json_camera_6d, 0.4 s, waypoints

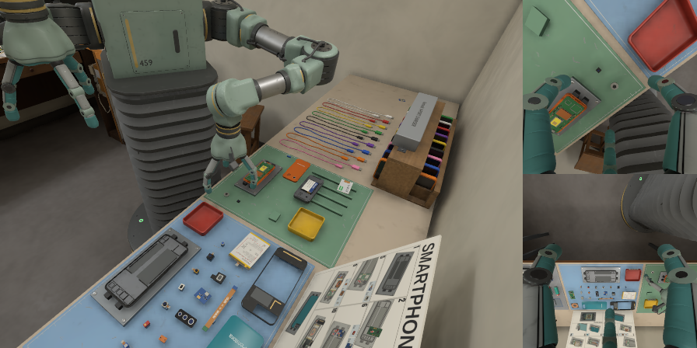R -369 -128 529, -6 76 65, 89 -25 37, 142, tips 0 -82 147, 71 41 147, -71 41 147. L -90 12 783, -6 76 65, -73 41 -55, 121, tips 0 68 147, 60 -35 147, -59 -34 147. Base. Camera 584, 6 -76 -65
{"right": {"position": [-0.369, -0.128, 0.529], "rotation": [-0.446, -0.606, 0.659, 0.893, -0.250, 0.374], "gripper": 0.142, "thumb": [0.000, -0.082, 0.147], "index": [0.071, 0.041, 0.147], "middle": [-0.071, 0.041, 0.147]}, "left": {"position": [-0.090, 0.012, 0.783], "rotation": [0.678, 0.509, -0.531, -0.733, 0.407, -0.545], "gripper": 0.121, "thumb": [0.000, 0.068, 0.147], "index": [0.060, -0.035, 0.147], "middle": [-0.059, -0.034, 0.147]}, "base": [0.000, 0.000, 0.000]}

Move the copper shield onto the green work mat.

{"right": {"position": [-0.370, -0.128, 0.529], "rotation": [-0.445, -0.605, 0.660, 0.893, -0.249, 0.375], "gripper": 0.142, "thumb": [0.000, -0.082, 0.147], "index": [0.071, 0.041, 0.147], "middle": [-0.071, 0.041, 0.147]}, "left": {"position": [-0.078, 0.005, 0.792], "rotation": [0.703, 0.495, -0.511, -0.708, 0.425, -0.563], "gripper": 0.094, "thumb": [0.000, 0.059, 0.147], "index": [0.045, -0.026, 0.147], "middle": [-0.044, -0.026, 0.147]}, "base": [0.000, 0.000, 0.000]}
